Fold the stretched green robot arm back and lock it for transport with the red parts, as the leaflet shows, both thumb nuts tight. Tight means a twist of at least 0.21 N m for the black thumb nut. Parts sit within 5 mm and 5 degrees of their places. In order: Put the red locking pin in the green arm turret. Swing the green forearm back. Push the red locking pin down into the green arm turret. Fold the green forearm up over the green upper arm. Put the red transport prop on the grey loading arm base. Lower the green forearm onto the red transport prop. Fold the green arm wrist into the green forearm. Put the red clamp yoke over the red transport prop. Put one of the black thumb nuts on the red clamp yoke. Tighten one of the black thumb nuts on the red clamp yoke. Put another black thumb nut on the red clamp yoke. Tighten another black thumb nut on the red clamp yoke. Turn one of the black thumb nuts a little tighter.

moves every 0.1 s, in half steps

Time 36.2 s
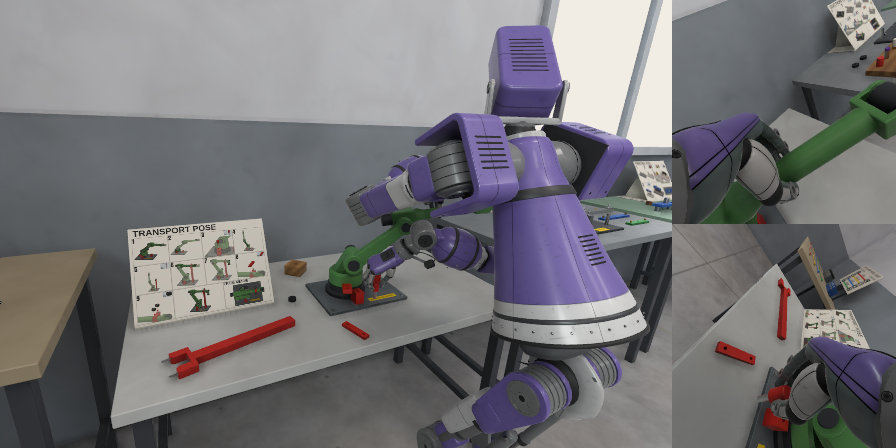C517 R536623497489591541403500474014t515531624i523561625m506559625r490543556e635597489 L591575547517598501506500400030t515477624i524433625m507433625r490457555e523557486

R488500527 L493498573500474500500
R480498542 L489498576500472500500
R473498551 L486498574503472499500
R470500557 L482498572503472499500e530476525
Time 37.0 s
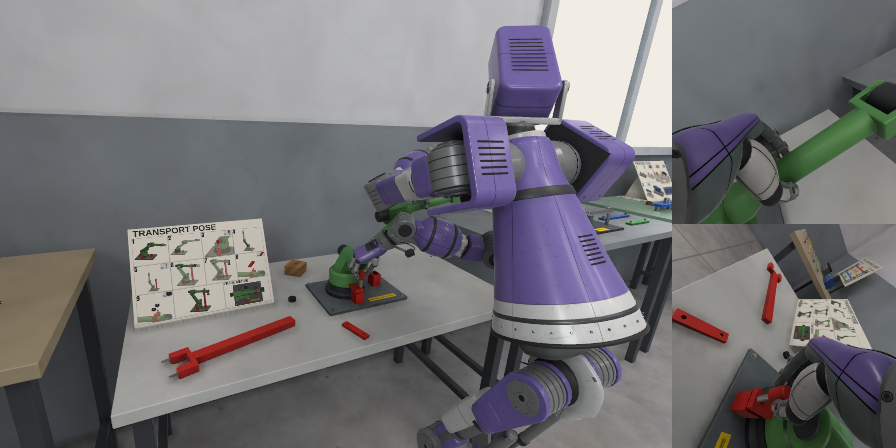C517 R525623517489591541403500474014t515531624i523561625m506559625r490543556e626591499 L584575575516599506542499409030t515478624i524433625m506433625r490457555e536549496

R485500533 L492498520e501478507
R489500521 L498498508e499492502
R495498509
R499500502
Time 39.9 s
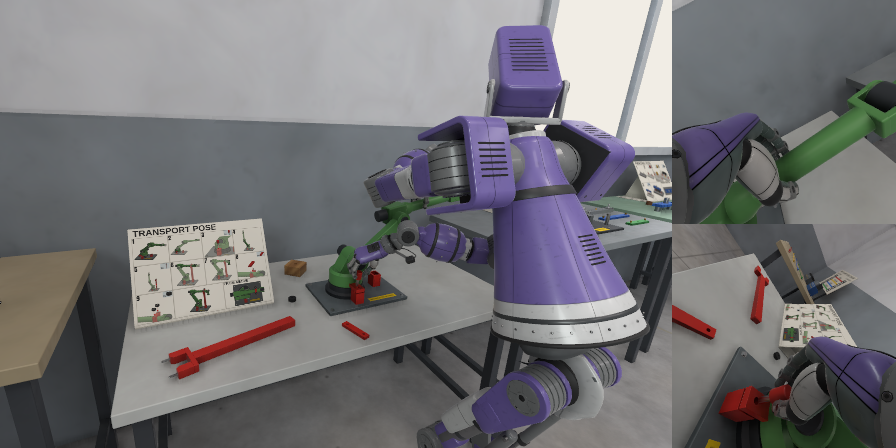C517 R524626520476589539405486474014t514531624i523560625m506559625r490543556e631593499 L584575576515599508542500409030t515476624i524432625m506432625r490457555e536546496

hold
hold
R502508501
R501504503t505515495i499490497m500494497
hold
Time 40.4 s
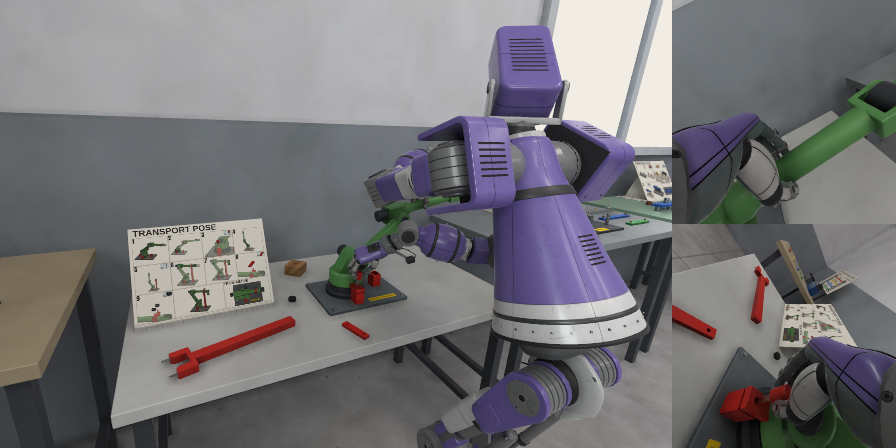C517 R524626520476589539404486474014t514531624i524560625m506559625r490543556e631593499 L584575576515599508542500409030t515476624i524432625m506432625r490457555e536547496

hold
hold
R500502504489500490500
R499500506480500483500
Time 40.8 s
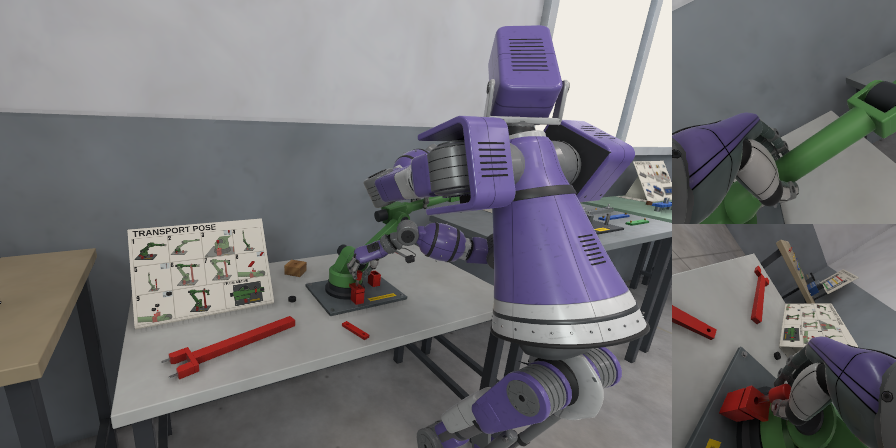C517 R524626521478590537404488474014t516531624i524561625m506559625r490543556e630592500 L584575576515599508542500409030t515476624i524432625m506432625r490457555e536547496

R497502505482500486500
hold
R503506499
R503508499 Lt503483496i499510498m500509497
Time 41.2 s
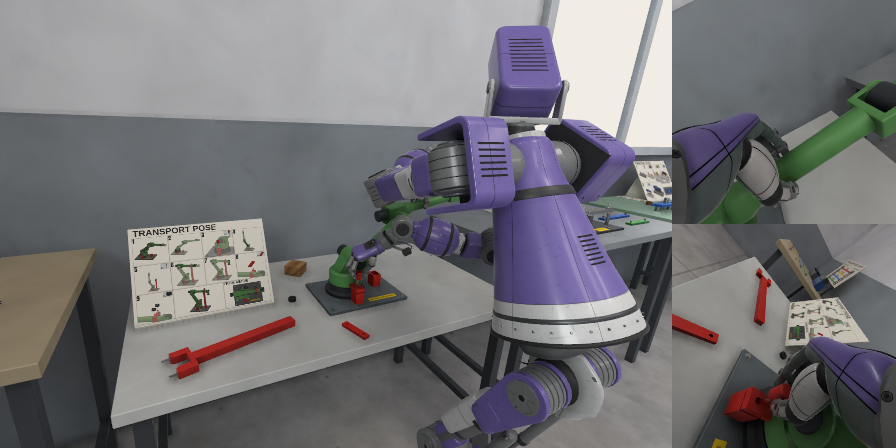C517 R524626521484594530404491475014t516531624i524561626m506558624r490543556e627590502 L584575576515599508542500409030t515476624i524432625m506432625r490457555e536547496

R502510501501500498500
R502512501
Rt502515496i497488496m500496499
hold
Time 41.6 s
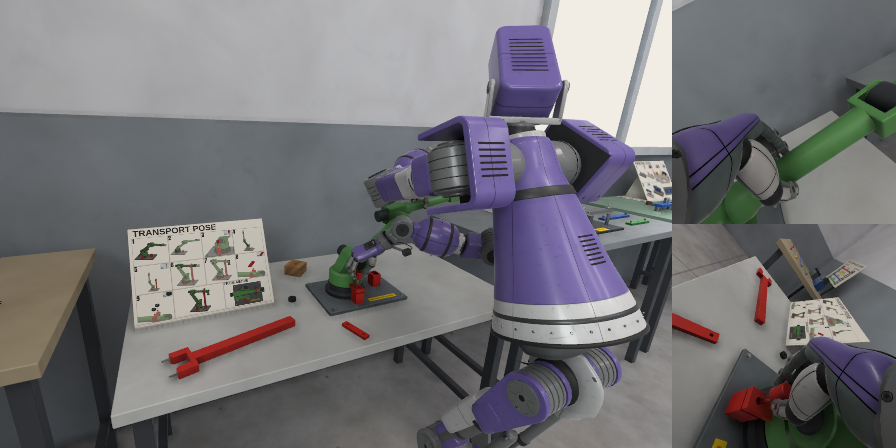C517 R524626521484594530404492475013t516531624i524561626m506558624r490543556e626590502 L584575576515599508542500409030t515477624i524432626m506432625r490457555e536547496

R502508501
hold
hold
R502502501
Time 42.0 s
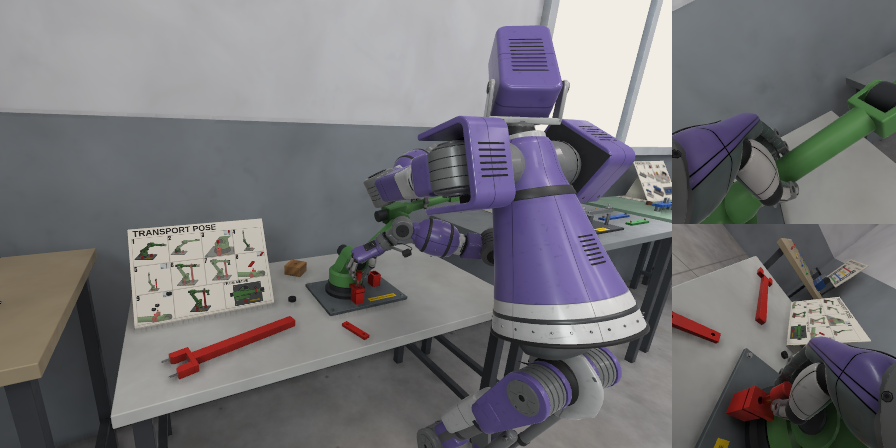C517 R524627521484594530404492475013t516531624i524561626m506558625r490543556e627590502 L584575576515599508542500409030t515477624i524432626m506432625r490457555e536547496

R501498503
R501498503
hold
hold
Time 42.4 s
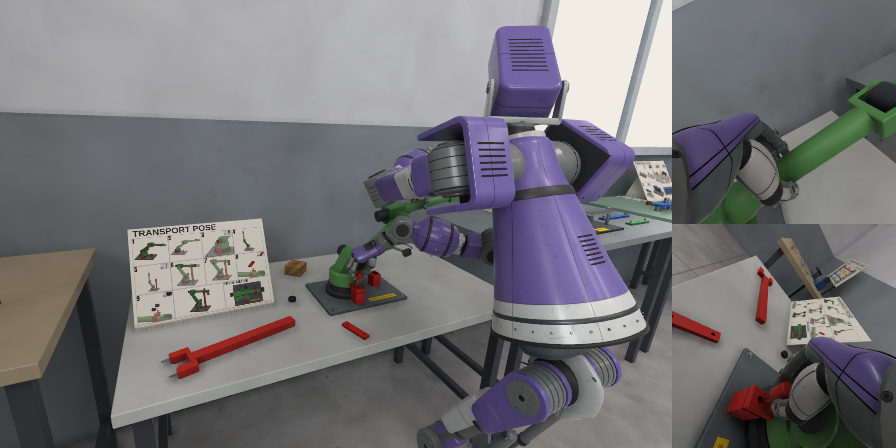C517 R524627521484594530404492475013t516531624i524561626m506558625r490543556e627590502 L584575576515599508542500409030t515477624i524432626m506432625r490457555e536547496

R501496503492500498500
R500494504484500496500
R499492506480500496500
R499494511480500494500
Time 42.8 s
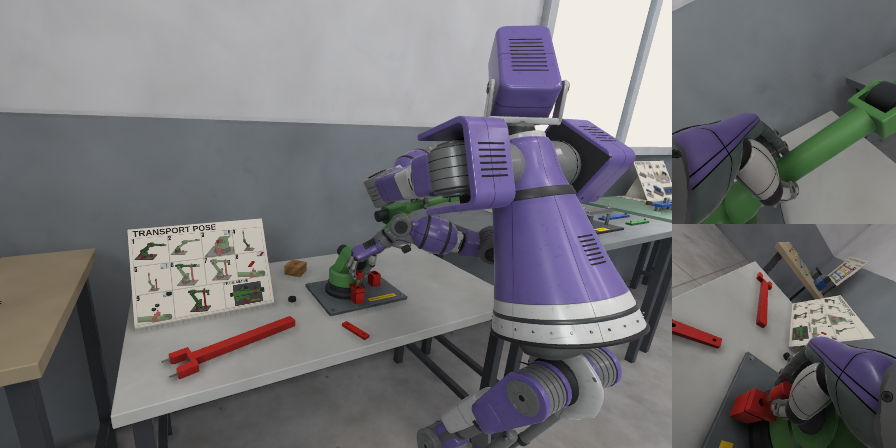C517 R524626520486597522404492475013t516531624i524561626m506558625r490543556e625589504 L584575576515599508542500409030t515477624i524432626m506432625r490457555e536547496

R500498513487502495500
R500502513
R501506514
R501508514
R501510514
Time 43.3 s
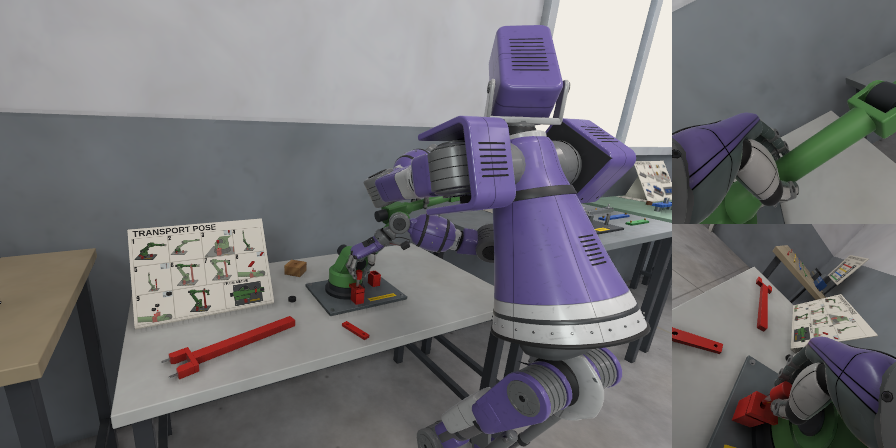C517 R524626520487598518404492475013t516531624i524561626m506558625r490543555e624588504 L584575576515599508542501409030t515476624i524432626m506432625r490457555e536547496

R501512514
hold
Rt501515495i499491497m500495497
hold
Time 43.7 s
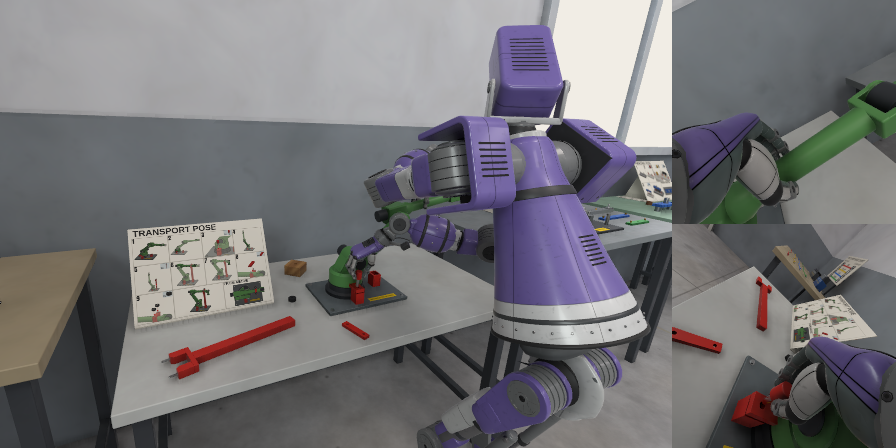C517 R524626520487597518404492475013t516531624i524561626m506558625r490543555e624588504 L584575576515599508542501409030t515476624i524432626m506432625r490457555e536547496

R503512515
hold
hold
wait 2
R504512522487502495500 L501498503
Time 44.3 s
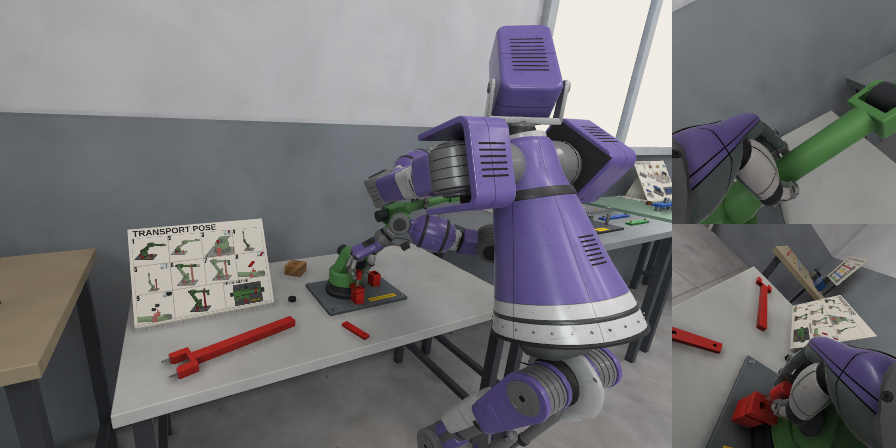C517 R524626520487597518404492475013t515532624i525561626m506558624r490543555e624588504 L584575576515599508542501409030t515476624i524432626m506432625r490457555e536547496

R506512528479502493500 L502498505
R507514531483504493500
R507518531
R507522531
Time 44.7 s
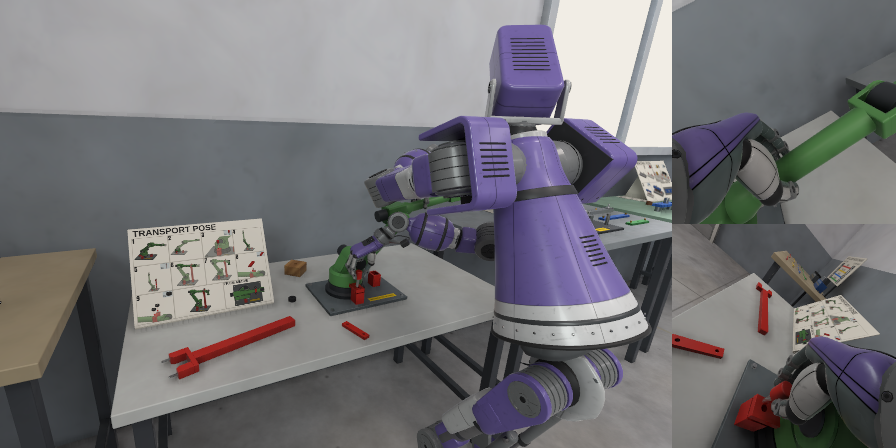C517 R524625519487598512404491474013t515532624i525561626m506558624r489543555e623587505 L584575576515599508542500409030t515477624i524432626m506432625r490457555e536546496

hold
R508526531 L500500504499500497500
R508528531
R508528531490506493500 L500498504500500500500
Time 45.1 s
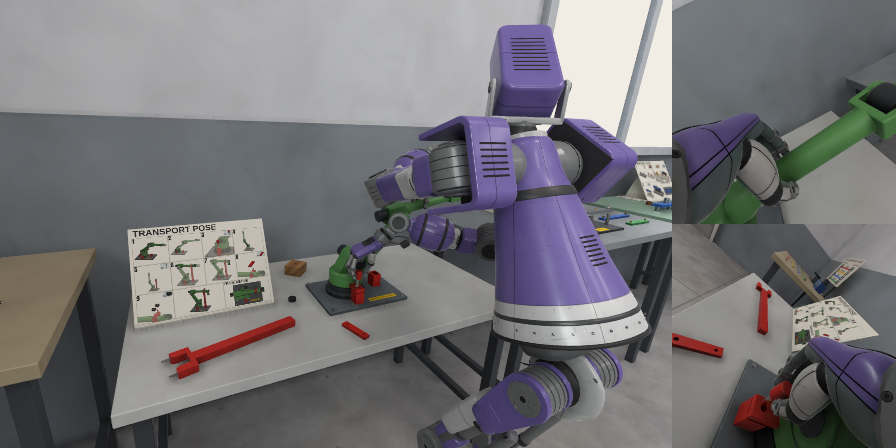C517 R523626519486598513404490474013t515532624i525561626m506558624r489543555e623587505 L584575576516598508542500409030t515477624i524432626m506432625r490457555e536547496

hold
hold
L502500505498500499500
hold
hold
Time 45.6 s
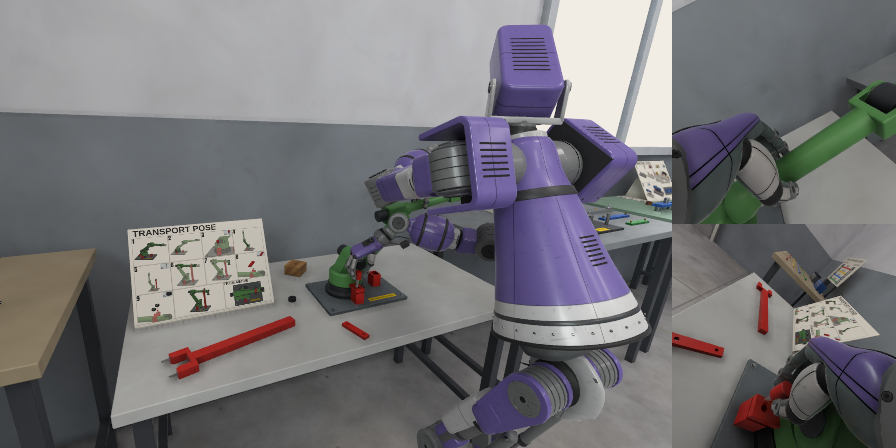C517 R523626519487598513404490474013t515532624i525561626m506558624r489543555e623587505 L584575576516598508543501410030t515477624i524432626m506432625r490457555e536547496

R510528541486506488500 L499498506
R511530549483506484500 L497498510498498499500
R511526549484506487500
R499502506500500500500 L499504506500500500500
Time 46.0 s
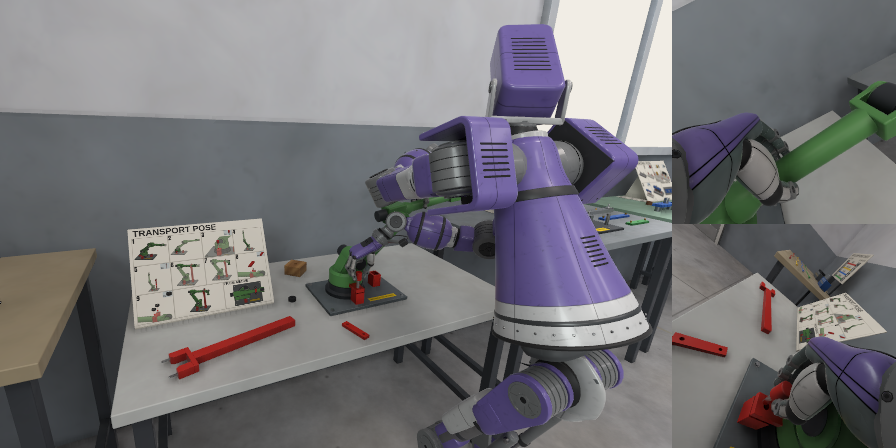C517 R524627520490599510404493473013t515532624i525561626m506558624r489543555e621586506 L584575576516598508544500410030t515477624i524432626m506432625r490457555e537546496

L499506506500502500500
hold
hold
hold
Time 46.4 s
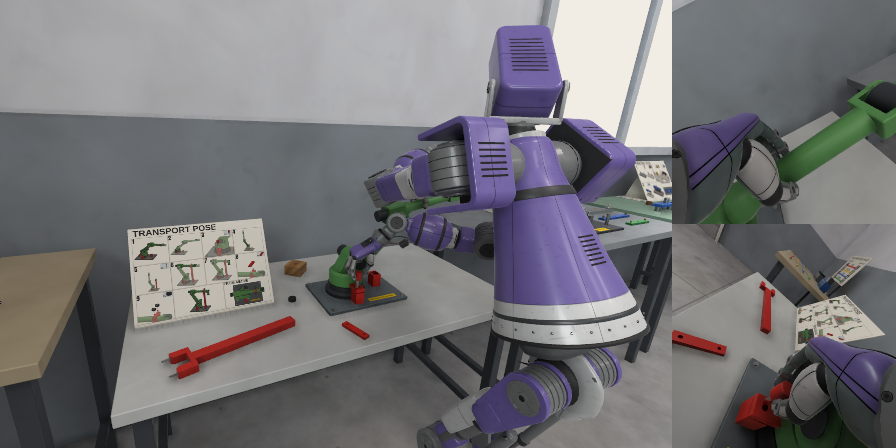C517 R523626519489599512404493472013t515532624i525561626m506558624r490543555e622587506 L583575576516598508543501410030t515477624i524433626m506433625r490457555e536547496

R500502509
R500500509
hold
hold
R502496505500502500500
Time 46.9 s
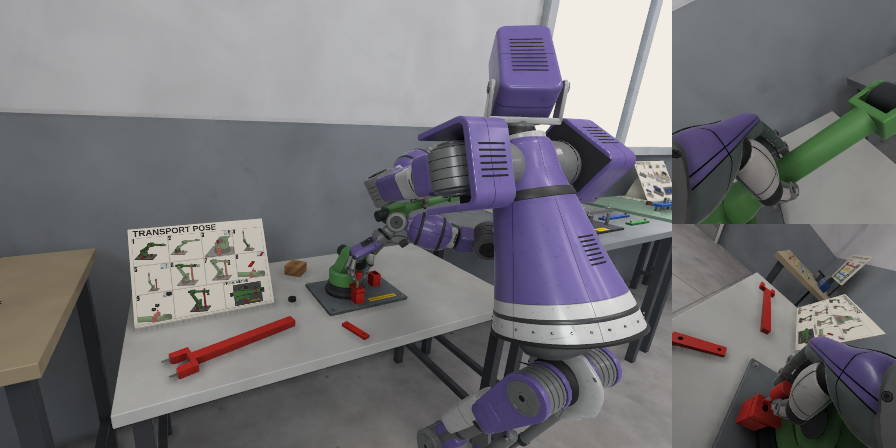C517 R523626519489599511404493472013t515532624i525561626m506558624r490543555e622586506 L583575576516598508543501410030t515478624i524433626m506433625r490457555e536547496

R504494505504502500500
R508496502509502500500
R511500501513504500500
R512502499512502502500
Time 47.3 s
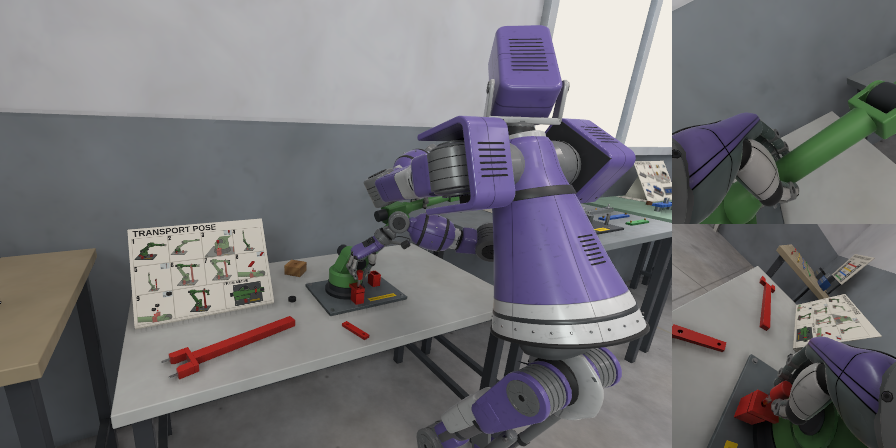C517 R525626520489597520404495473013t515532624i525561626m506558624r490543556e624587505 L583575577516598508543501410030t515478624i524433626m506433625r490457555e536547496

R508504497510502503500
R504502497
hold
hold
R497500501
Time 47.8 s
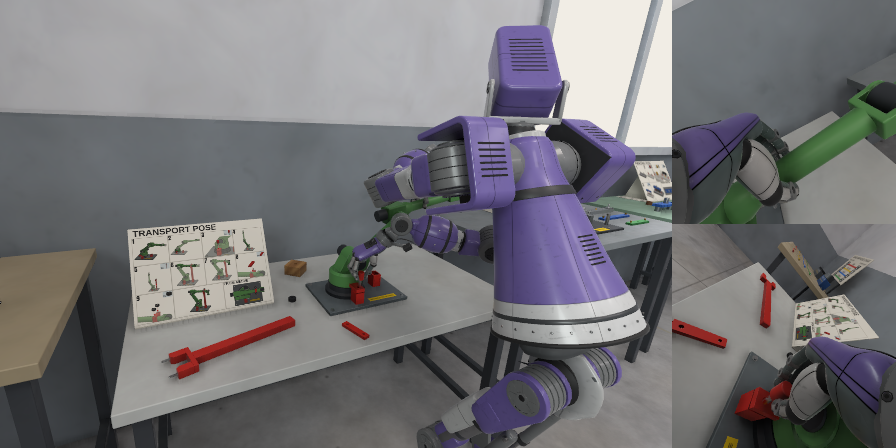C517 R526626520488597522404494474013t515532624i525561626m506558624r490543556e626589504 L583575577516598508543501410030t515478624i524433626m506433625r490457555e536547496

R496502500
R496504500
R497506501
R499506502
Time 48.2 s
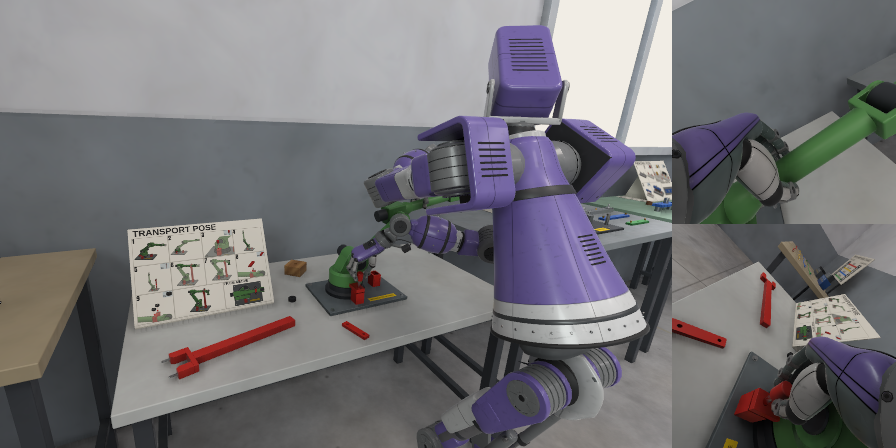C517 R525627520488597522404494474013t515532624i525561626m506558624r490543556e625588504 L583575577516598508543501410030t515478624i524433626m506433625r490457555e536547496

R500506500
hold
hold
hold
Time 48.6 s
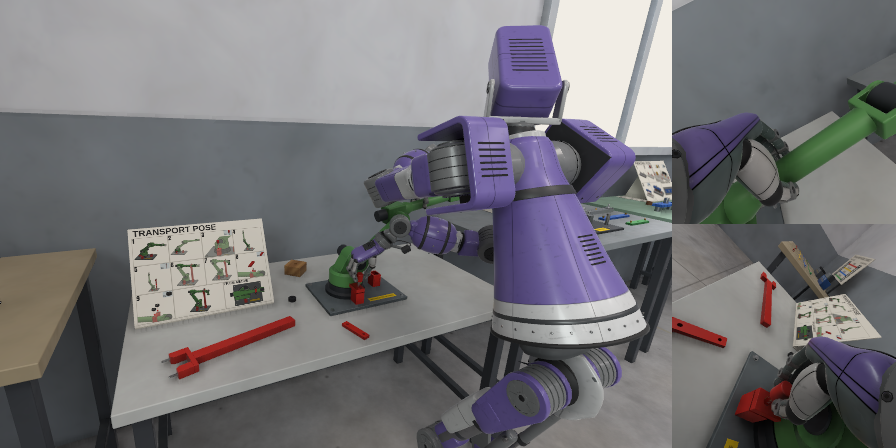C517 R525628520488597522404494474013t515532624i525561626m506558624r490543556e625589504 L583575577516598508543500410030t515478624i524433626m506433625r490457555e536547496

R502502501504500500500
R502504501511500501500
R499504502514500503500
R498502504513500505500
